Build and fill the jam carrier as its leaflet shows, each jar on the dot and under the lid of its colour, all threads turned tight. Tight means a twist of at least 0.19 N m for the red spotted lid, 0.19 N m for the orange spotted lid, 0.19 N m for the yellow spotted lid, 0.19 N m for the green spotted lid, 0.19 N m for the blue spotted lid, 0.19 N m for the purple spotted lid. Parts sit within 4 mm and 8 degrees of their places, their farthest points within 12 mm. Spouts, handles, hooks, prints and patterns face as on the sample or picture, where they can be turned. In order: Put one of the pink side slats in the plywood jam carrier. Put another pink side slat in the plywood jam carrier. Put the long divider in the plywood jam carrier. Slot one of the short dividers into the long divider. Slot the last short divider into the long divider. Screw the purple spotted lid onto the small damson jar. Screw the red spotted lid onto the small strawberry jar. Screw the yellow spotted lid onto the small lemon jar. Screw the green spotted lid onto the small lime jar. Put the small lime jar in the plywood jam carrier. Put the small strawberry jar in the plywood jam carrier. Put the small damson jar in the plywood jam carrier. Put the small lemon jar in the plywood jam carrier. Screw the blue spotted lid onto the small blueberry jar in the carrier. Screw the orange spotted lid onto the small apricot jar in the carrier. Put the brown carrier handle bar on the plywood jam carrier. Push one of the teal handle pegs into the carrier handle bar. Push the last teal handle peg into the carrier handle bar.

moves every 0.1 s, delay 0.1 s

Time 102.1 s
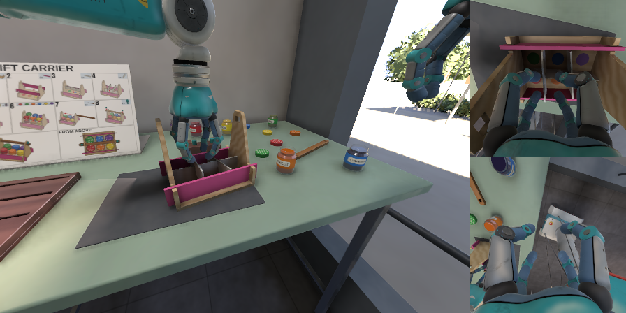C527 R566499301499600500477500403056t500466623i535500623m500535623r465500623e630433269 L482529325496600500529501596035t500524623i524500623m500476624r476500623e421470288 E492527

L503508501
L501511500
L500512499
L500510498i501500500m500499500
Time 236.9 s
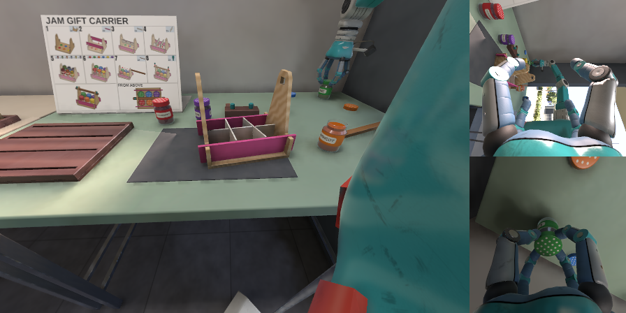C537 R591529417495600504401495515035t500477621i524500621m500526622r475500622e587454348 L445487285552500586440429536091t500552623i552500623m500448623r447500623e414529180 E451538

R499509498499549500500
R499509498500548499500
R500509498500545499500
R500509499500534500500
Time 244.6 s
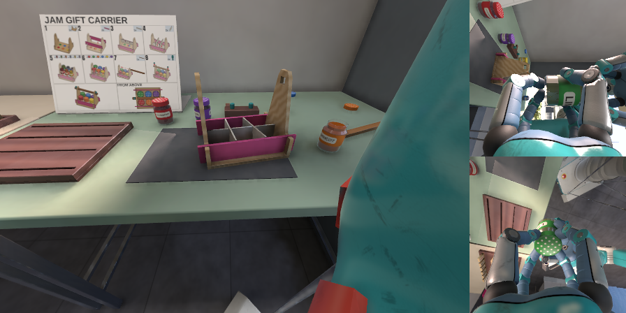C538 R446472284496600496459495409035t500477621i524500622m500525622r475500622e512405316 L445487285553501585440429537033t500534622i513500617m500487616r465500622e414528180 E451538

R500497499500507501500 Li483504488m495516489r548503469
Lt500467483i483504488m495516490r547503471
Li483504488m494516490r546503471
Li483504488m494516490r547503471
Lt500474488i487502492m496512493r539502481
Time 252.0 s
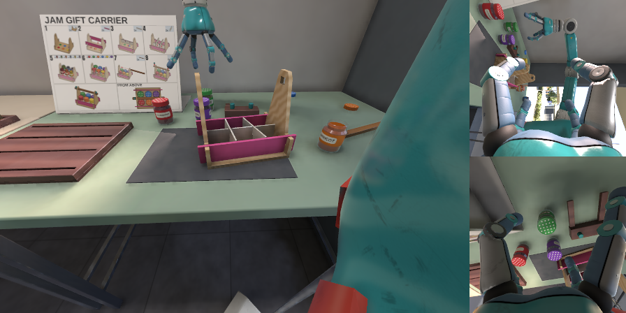C538 R477510383502600498563497422093t500445623i596500609m500552623r406500611e538442352 L445487285552500586440429537091t500553623i552500623m500448623r447500623e414528179 E451538

R501465499504450498500t500507500m500488500
R501470499504449499500t500508500m500489500
R501477499503449500500t500508500m500495500
R501484499503450501500t500508500m500496500
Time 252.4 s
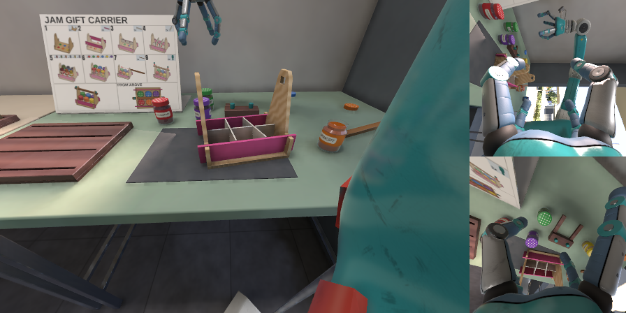C538 R477495383503600506599498486071t500453623i596500609m500538623r406500611e541435350 L445487285552500586440429537091t500553623i552500623m500448623r447500623e414528179 E451538

R501494499503450502500t500505500m500498500
R502505499503450502500t500509499i498500502m500484496r499500499e517503502
R502516499503450503500t500503500i501500500m500499500r498500498e515508504
R501525499502450503500t500503500m500501500e514514505
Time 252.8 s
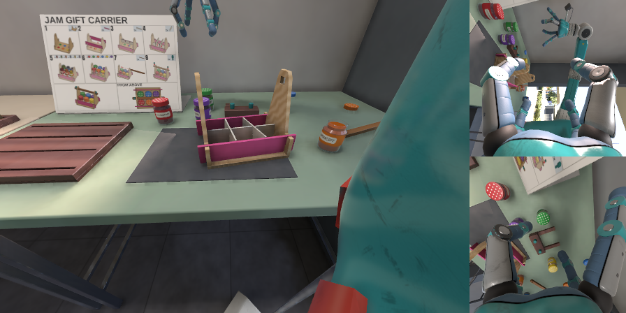C538 R477493383494599511582499557056t500462623i596500609m500531623r406500611e547436351 L445487285552500586440429536091t500553623i552500623m500448623r447500623e414528179 E451538

R502532499501452503500t500502500m500506501r497500497e511519506
R502537500500454504500t500502500e508521506
R501537500500460504500
R501533500500469503500
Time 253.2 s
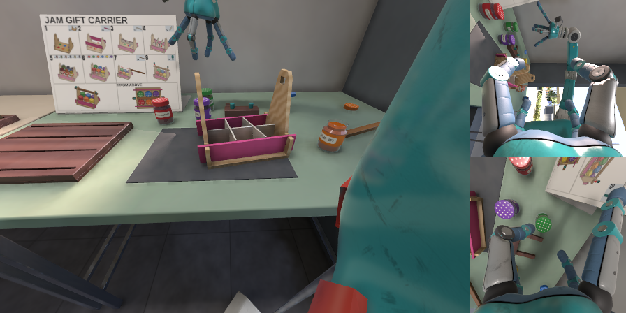C538 R477509383482598503516500599054t500466623i595500610m500533623r407500611e552445354 L445487285552500586440429537091t500553623i552500623m500448623r447500623e414528179 E451538

R501528499500478502500
R500522499499487501500
R500515499500494500500
R501509499500498500500
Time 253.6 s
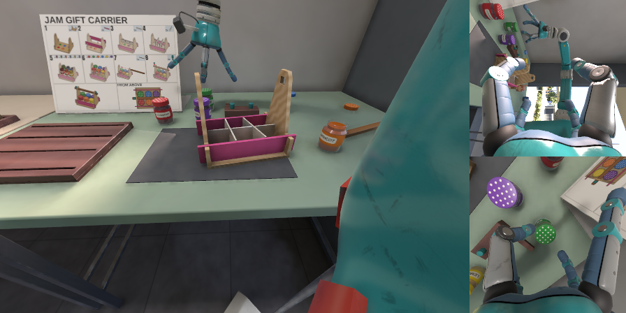C538 R477520383479598497488500599054t500466623i595500610m500533623r407500611e552450355 L445487285552500586440429537091t500553623i552500623m500448623r447500623e414528179 E451538

R501505499
hold
hold
hold
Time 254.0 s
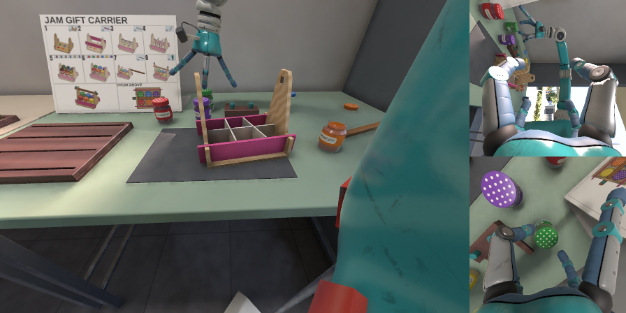C538 R477523383479598497486500599054t500466623i595500610m500533623r407500611e551452355 L445487285552500586440429536091t500553623i552500623m500448623r447500623e414528179 E451538

R501499499
R501502499
R501505500
R500507500501501500500
R500508499
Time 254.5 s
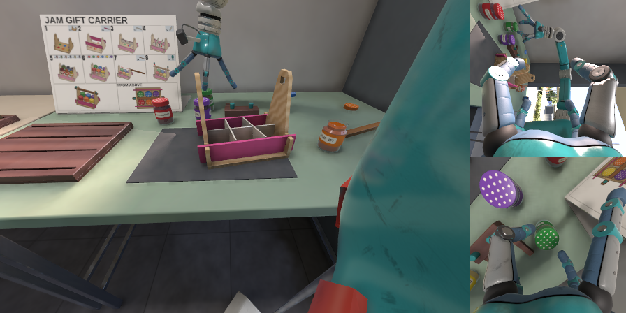C538 R477524383479598497486500599054t500466623i595500610m500533623r407500611e551453355 L445487285552500586440429536091t500553623i552500623m500448623r447500623e414528179 E451538

R501508499500501500500t500504500m500497500
R501506500m500496500
R500503500t500505500
Rt500505500m500496500
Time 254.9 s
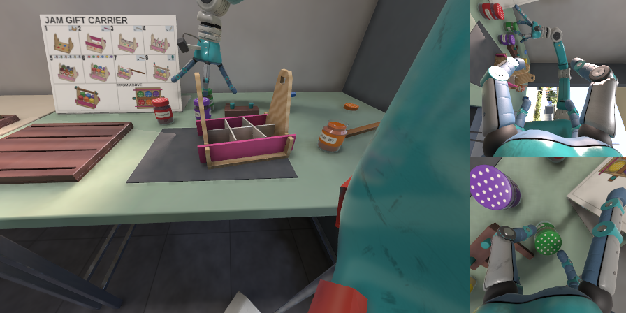C538 R477528383480598498488500599049t500469623i595500610m500531623r407500611e550454355 L445487285552500586440429537091t500553623i552500623m500448623r447500623e414528179 E451538

R501499500t500504500m500496500
Rt500504500m500496500
Rt500504500m500496500
Rt500503499i501500499m500497499
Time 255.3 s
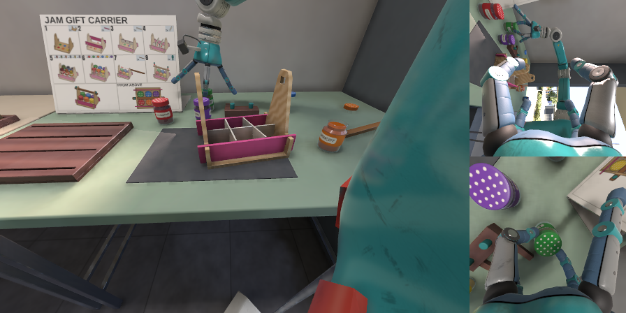C538 R477528383480598498488500599039t500475623i595500610m500527623r407500611e550455355 L445487285552500586440429536091t500553623i552500623m500448623r447500623e414528179 E451538

Rt500508497i499500501m500488496r499500499
Rt500513494i496500503m500480491r502500501
R500498499t500514494i494500505m500479491r504500503
R500493499t500515494i494500504m500479491r504500503
R502486497i495500504r503500502
R510478491500501500500i494500504
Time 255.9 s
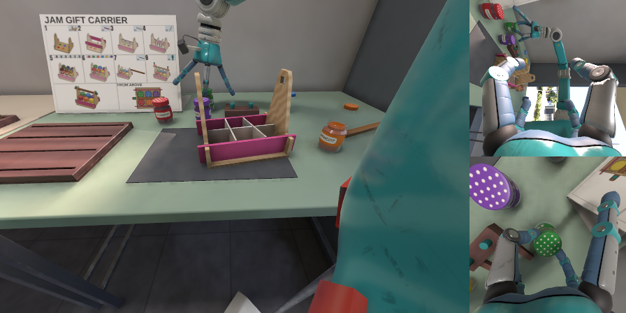C538 R477528383480598498488500599037t500476623i589500614m500526622r413500616e550454355 L445487285552500586440429537091t500553623i552500623m500448623r447500623e414528179 E451538

R519473483500502500500i494500504
R527474471500503500500i497500502r499500499
R531476460500504500500i497500502e540478490
R529480453500505500500
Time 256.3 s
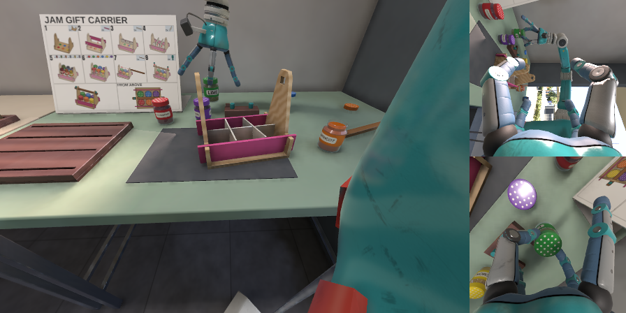C538 R484518376479598499491500600036t500476623i583500618m500526622r418500619e561448354 L445487285552500586440429537091t500553623i552500623m500448623r447500623e414528179 E451538

R523483448500505500500
R516487445499505500500
R510490444499505500500
R503493449499505499500i501500499
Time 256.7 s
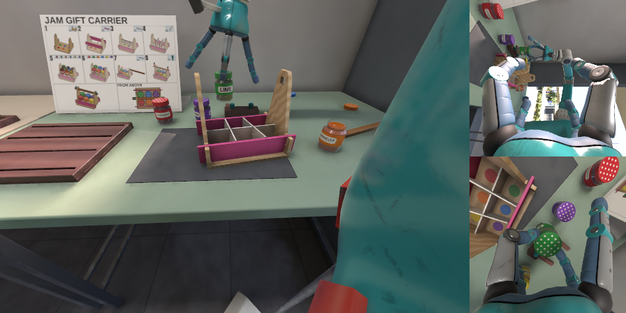C538 R494512354479598500498499600036t500476623i582500620m500526622r419500620e575441349 L445487285552500586440429537091t500553623i552500623m500448623r447500623e414528179 E451538

R498496455500504499500
R496501466500503500500i500500499
R496505475499502500500i498500501
R497507487499501500500i496500502e491499503
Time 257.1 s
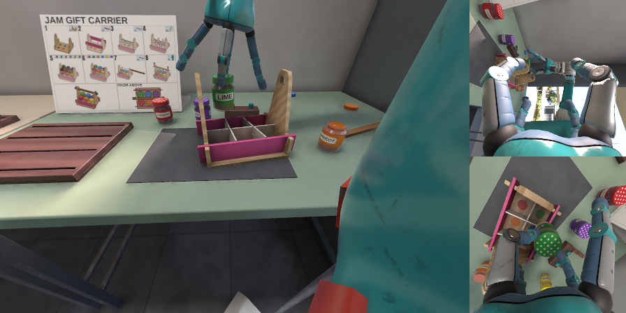C538 R494511335480598502505499600036t500476623i582500619m500526622r419500620e573440349 L445487285552500586440429537091t500553623i552500623m500448623r447500623e414528179 E451538

R499507496i495500502
R500504499
R501501499
hold
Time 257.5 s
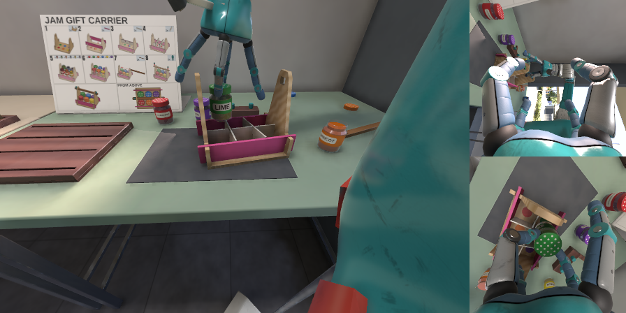C538 R493514331480598501505500600036t500476623i577500621m500526622r419500620e570440350 L445487285552500586440429536091t500553623i552500623m500448623r447500623e414528179 E451538

hold
hold
hold
R499499500
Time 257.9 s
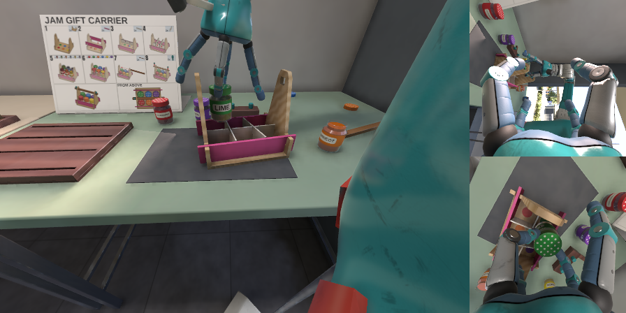C538 R493514331480598501505500600036t500476623i576500621m500526622r419500620e570440350 L445487285552500586440429536091t500553623i552500623m500448623r447500623e414528179 E451538

R498500500
R495501499
R494502499500501501500
R495505499
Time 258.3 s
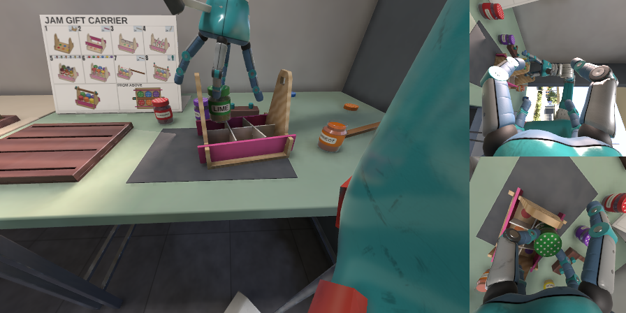C538 R492515331480598501505500600036t500476623i576500621m500526622r419500620e569441351 L445487285552500586440429536091t500553623i552500623m500448623r447500623e414528179 E451538

R497508499
R499511499
R500513499
R500514499
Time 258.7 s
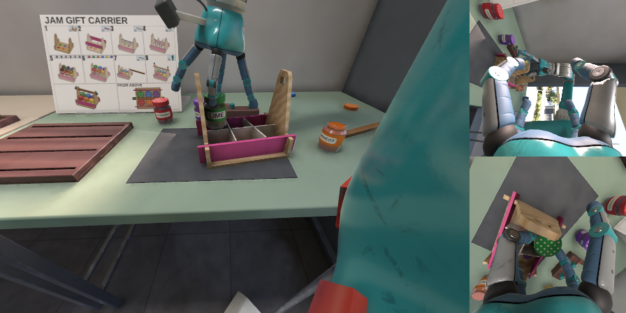C538 R490519331479598501506500600036t500476623i576500621m500526622r419500620e566443352 L445487285552500586440429536091t500553623i552500623m500448623r447500623e414528179 E451538

R500513499
R501511500
R501508500
R501505499
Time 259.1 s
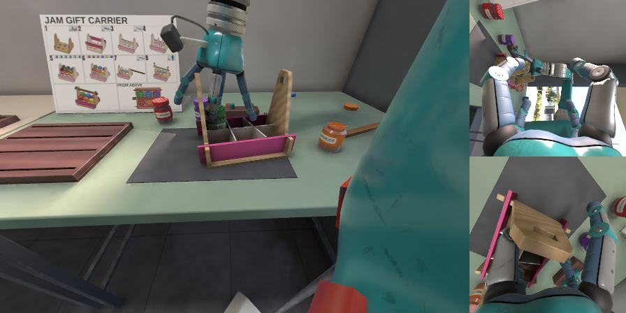C538 R490525331479598501506500600036t500476623i576500621m500526622r419500620e564446353 L445487285552500586440429537091t500553623i552500623m500448623r447500623e414528179 E451538

R500502499
hold
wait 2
Rt500507497m500489496r498500499
Rt500501500m500499500r499500500
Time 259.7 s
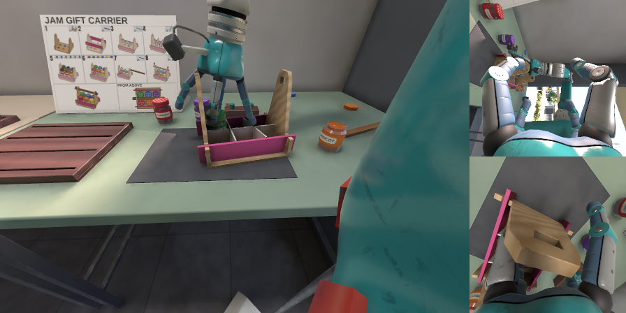C538 R490527331479598501506500600036t500476623i576500621m500526622r419500620e564447353 L445487285552500586440429536091t500553623i552500623m500448623r447500623e414528179 E451538

Rt500499500m500501500
Rt500497500m500502500
Rm500502500r501500500
Rt500498500i501500499r499500500
R501496500i506500497r496500498
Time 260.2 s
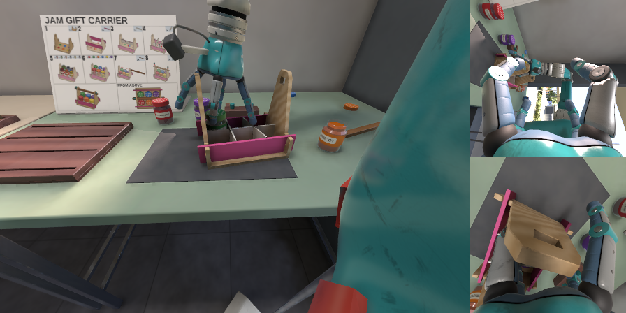C538 R490527331479598501506500600043t500472623i576500621m500529623r420500620e564447353 L445487285552500586440429537091t500553623i552500623m500448623r447500623e414528179 E451538

R500490500t500499500i510500495r490500494
R500481500t500499500i514500492
R500472500t500499500i512500492
R502468506500503499500t500499500i509500493r492500494
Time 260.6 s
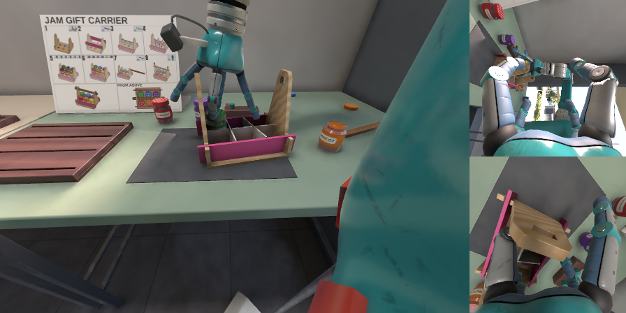C538 R490523331479598501506500600044t500471623i586500616m500529623r413500616e565445352 L445487285552500586440429537091t500553623i552500623m500448623r447500623e414528179 E451538

R505470517500509498500i506500495e512485493
R507475532499519496500t500496500i504500497m500505500r494500495
R508480546499531494500t500496500
R506486555498541493500r497500497
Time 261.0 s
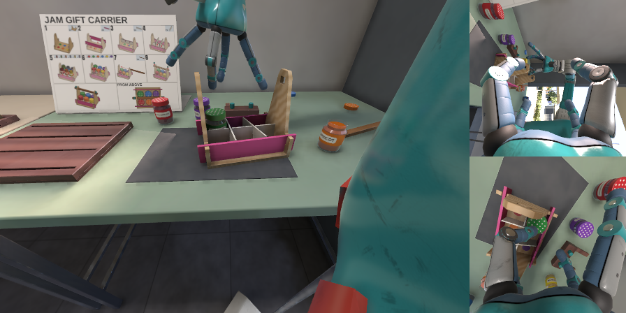C538 R492510339483598504521500598047t500470623i595500609m500530623r407500612e570439350 L445487285552500586440429536091t500553623i552500623m500448623r447500623e414528180 E451538

R501491557496547492500r497500497
R493496555494550493500r497500497
R482501547493551494500e461503507
R469505534492551495500e451505506
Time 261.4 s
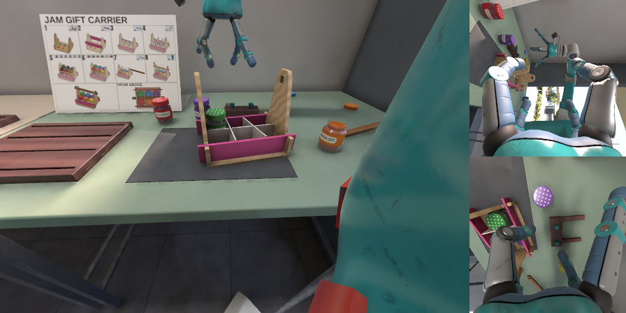C538 R491507366498600502584501554054t500467623i596500609m500534623r407500611e559440352 L445487285552500586440429536091t500553623i552500623m500448623r447500623e414528179 E451538

R456507517493551497500e445509504
R450510501493551499500e449513501
R448512487492552502500e458512498
R451513479492549504500e469508496
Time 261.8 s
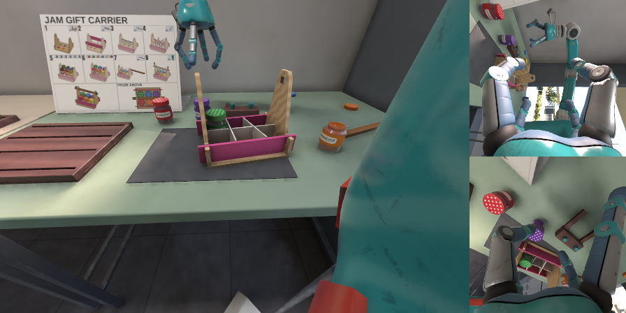C538 R472511370498599489598500480054t500467623i596500609m500534623r407500611e538445352 L445487285551500586440429536091t500553623i552500623m500448623r447500623e414528179 E451538

R456513475494545504500e476506496
R464513476496536504500
R473515479497524504500
R484515487498514502500
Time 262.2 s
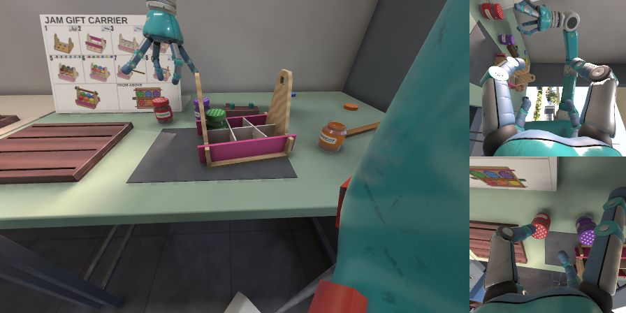C538 R455517361485598484572500431054t500467623i596500609m500534623r407500611e530447351 L445487285552500586440429536091t500553623i552500623m500448623r447500623e414528179 E451538

R494512494499506501500
R500507498
hold
R501499500
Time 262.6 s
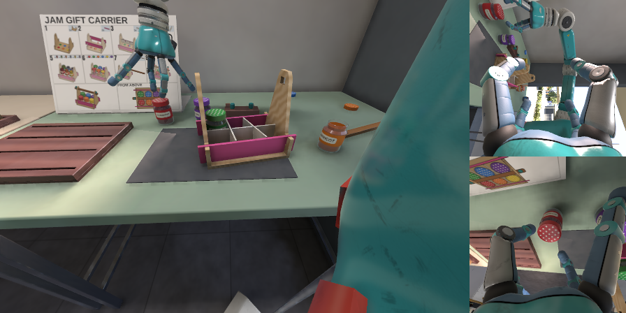C538 R450522358482597484563499422054t500467623i596500609m500534623r407500611e528449351 L445487285552500586440429537091t500553623i552500623m500448623r447500623e414528179 E451538

hold
hold
R500500499
R500502499
R500505498501499500500
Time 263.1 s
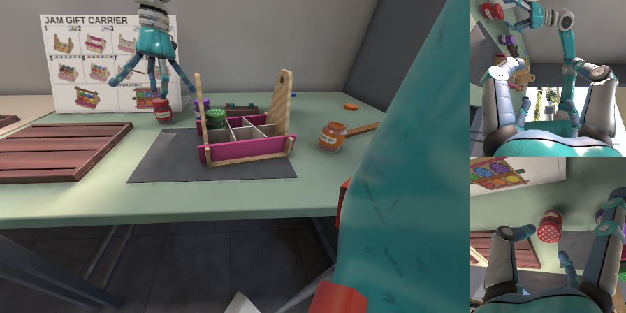C538 R450523358481597484563500422054t500467623i596500609m500534623r407500611e528450351 L445487285552500586440429536091t500553623i552500623m500448623r447500623e414528179 E451538

R500507498
R500508498500499500500
R500509499t500504500m500496500
R500507499500499501500t500505500
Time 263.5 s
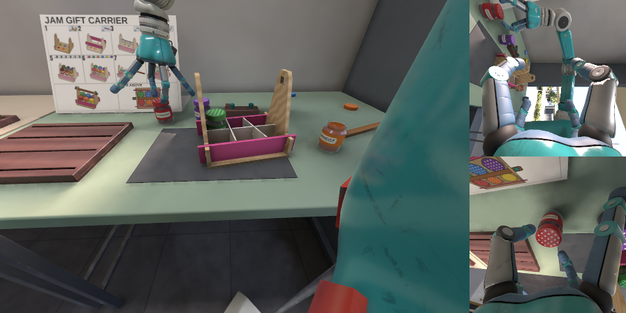C538 R450526357482597485564500423054t500467623i596500609m500534623r407500611e527451351 L445487285552500586440429536091t500553623i552500623m500448623r447500623e414528179 E451538

R500504500t500505500m500496500
R501501500500500500500t500505500m500496500
Rt500505500m500496500
Rt500505500m500496500
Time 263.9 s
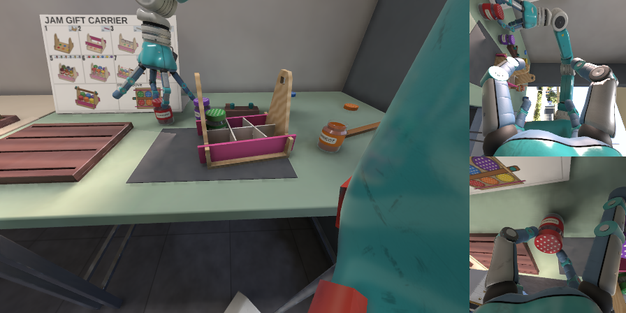C538 R450529357481597485565500424044t500472623i596500609m500530623r407500611e526453351 L445487285552500586440429537091t500553623i552500623m500448623r447500623e414528179 E451538

R500498499t500503500m500496500
Rt500503499m500495499
Rt500509496i498500502m500486495r499500499
Rt500514494i495500504m500479491r502500502
R501497500t500514493i494500505m500479490r504500503
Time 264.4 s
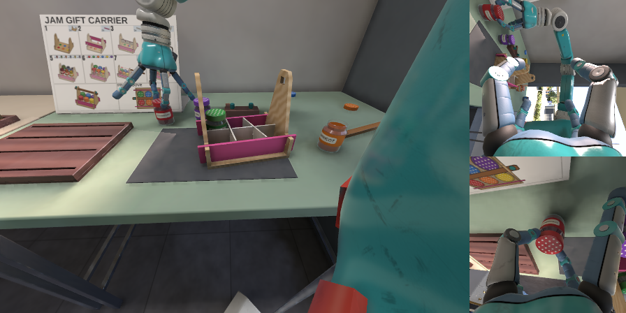C538 R450529357482597485565500424037t500476623i595500610m500527623r408500612e526453351 L445487285552500586440429537091t500553623i552500623m500448623r447500623e414528179 E451538

R501491500t500515493i495500504m500478490r505500504
R502483500i495500504m500479491r505500503
R509472501i495500504r505500503
R519462503i495500504
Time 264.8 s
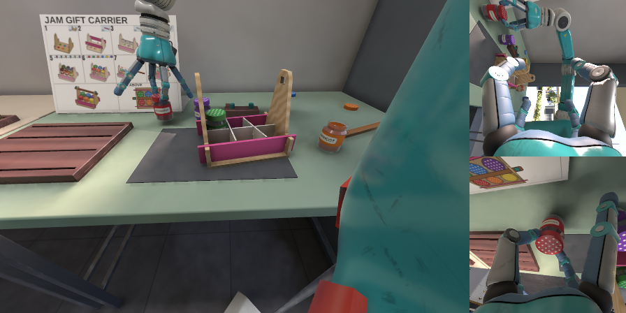C538 R451524358482597485565500424036t500476623i589500615m500526623r414500616e527451351 L445487285552500586440429537091t500553623i552500623m500448623r447500623e414528179 E451538

R534459503500501500500i497500502r506500503
R547462501
R555468495499501500500i499500500r506500503
R556474486499501500500i498500501r506500503e558481495
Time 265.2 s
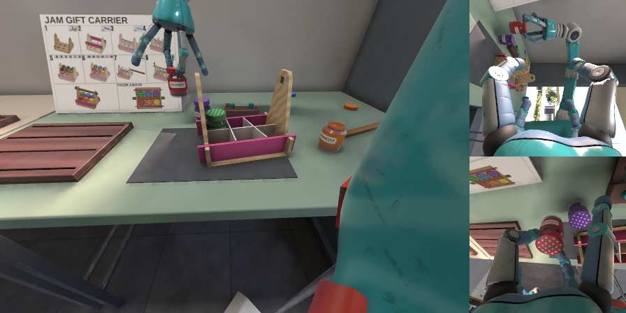C538 R467508359481597485564501423036t500476623i585500618m500526623r420500619e543442352 L445487285552500586440429537091t500553623i552500623m500448623r447500623e414528179 E451538

R553481474i497500502
R548487463500501500500i496500502
R538494453
R528499445499501499500
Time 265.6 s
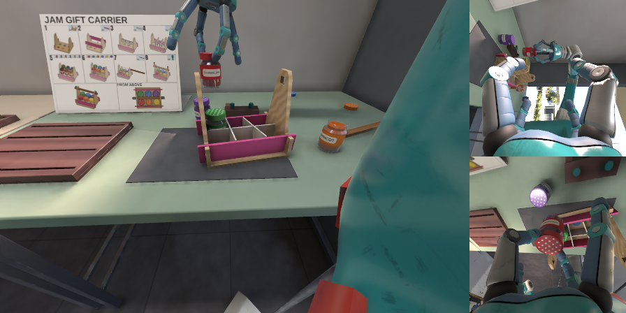C538 R489502346480597486562501422036t500476623i581500620m500526623r424500622e567435349 L445487285552500586440429537091t500553623i552500623m500448623r447500623e414528179 E451538

R517507443i497500501
R508513446
R503520458499500500500i497500501e487500504
R500523472e483501505
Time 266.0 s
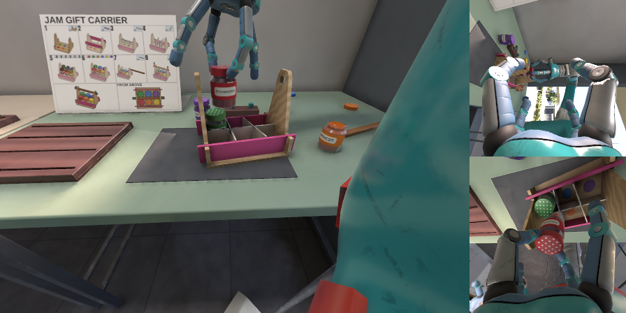C538 R495506323481597485562500422036t500476623i577500621m500526623r425500622e573435347 L445487285552500586440429537091t500553623i552500623m500448623r447500623e414528179 E451538

R499519485
R500513495
R501506499
hold
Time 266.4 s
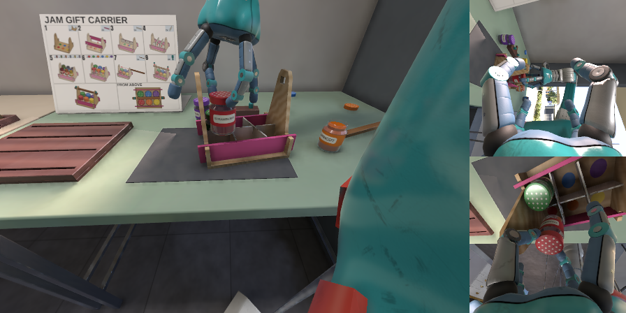C538 R495515317481597485562500421036t500476623i576500621m500526623r425500622e568436349 L445487285552500586440429537091t500553623i552500623m500448623r447500623e414528179 E451538

hold
hold
hold
hold
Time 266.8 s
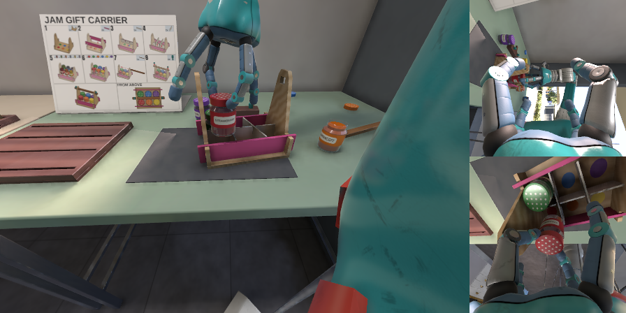C538 R495515317481597485562500421036t500476623i576500621m500526623r425500622e568436349 L445487285552500586440429537091t500553623i552500623m500448623r447500623e414528179 E451538

R499499501
R498501501501501500500
R497503501
R497505501
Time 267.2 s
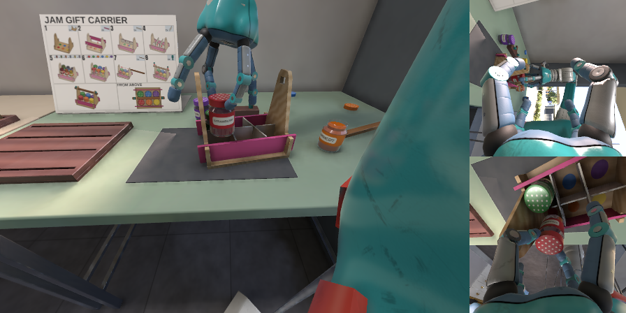C538 R494515318481597485561500421036t500476623i576500621m500526623r425500622e567436350 L445487285552500586440429537091t500553623i552500623m500448623r447500623e414528179 E451538

R498509501
R500513500
R500515499
R500515499
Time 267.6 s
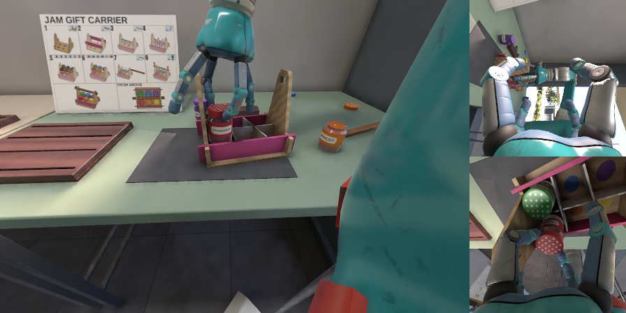C538 R493521318481597485561500421036t500476623i576500621m500526623r425500622e564438351 L445487285552500586440429537091t500553623i552500623m500448623r447500623e414528179 E451538

R500513499
R500510499
R500505499501500501500
R500502499
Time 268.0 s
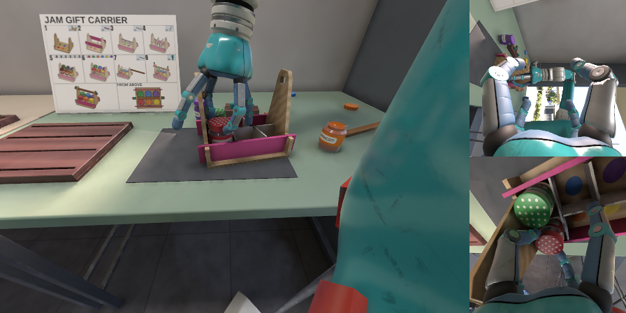C538 R493526318481597486561500421036t500476623i576500621m500526623r425500622e562441352 L445487285552500586440429537091t500553623i552500623m500448623r447500623e414528179 E451538

hold
R501500500
hold
hold
Rt500511496m500483494
